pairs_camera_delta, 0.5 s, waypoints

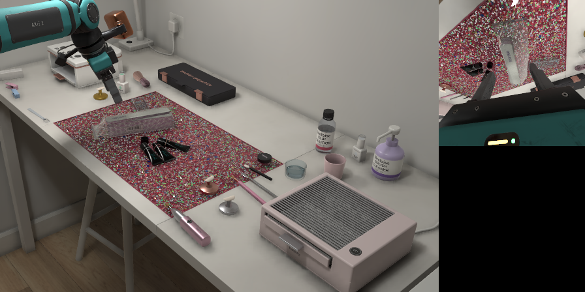R -279 -142 1427, 26 76 59, -41 -46 78, 72. Camera 722, 2 -86 -50

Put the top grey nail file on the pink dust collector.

position x=+154 y=+2 z=+75 rotation rx=-5.1 ry=-5.8 rz=+9.8 grip=-36
